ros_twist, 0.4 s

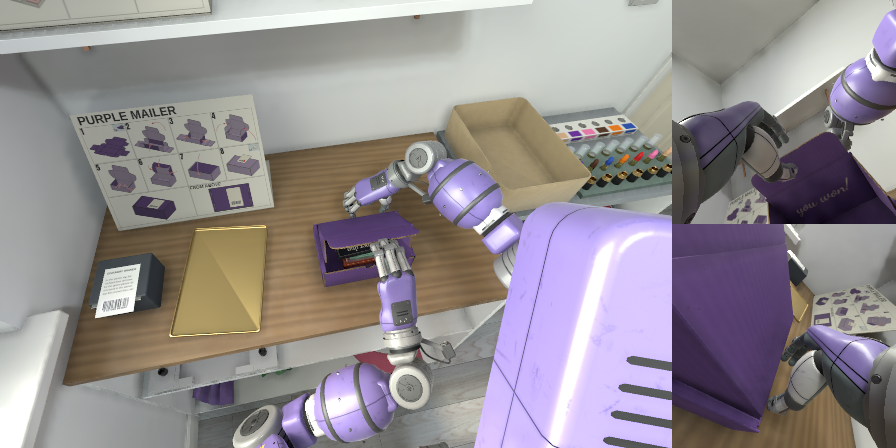R 686 -40 862, 17 -1 -98, 8 100 1, 62, tips 15 9 125, 21 85 126, 4 86 126, -12 86 122. L 483 -10 995, 97 -2 -24, -24 0 -97, 35, tips 15 -22 124, 21 -72 125, 4 -72 126, -12 -73 121. Base. Camera 198 154 1548, 56 -13 -82, -22 -98 0

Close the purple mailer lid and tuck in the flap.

right_twist: {linear: {x: -0.017, y: 0.007, z: -0.002}, angular: {x: -0.01, y: 0.00, z: 0.02}}
right_gripper: {position: 0.062}
right_thumb: {thumb_x: 0.000, thumb_y: 0.000, thumb_z: 0.000}
right_index: {index_x: 0.000, index_y: 0.000, index_z: 0.000}
right_middle: {middle_x: 0.000, middle_y: 0.000, middle_z: 0.000}
right_ring: {ring_x: 0.000, ring_y: 0.000, ring_z: 0.000}
left_twist: {linear: {x: 0.062, y: 0.002, z: 0.001}, angular: {x: 0.00, y: 0.00, z: 0.00}}
left_gripper: {position: 0.027}
left_thumb: {thumb_x: 0.000, thumb_y: -0.010, thumb_z: 0.000}
left_index: {index_x: 0.000, index_y: 0.011, index_z: -0.001}
left_middle: {middle_x: 0.000, middle_y: 0.012, middle_z: 0.000}
left_ring: {ring_x: 0.000, ring_y: 0.013, ring_z: 0.000}
cmd_vel: {linear: {x: 0.000, y: 0.000}, angular: {z: 0.000}}
